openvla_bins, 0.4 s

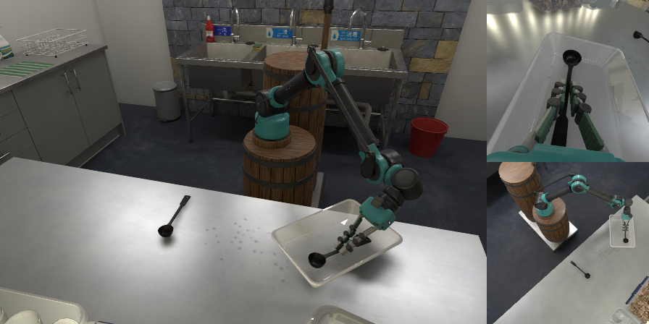R 282 240 945, -72 69 -1, -47 -47 74, 9. Camera 770, -3 -84 -55

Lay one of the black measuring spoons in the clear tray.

128 136 133 128 128 128 12
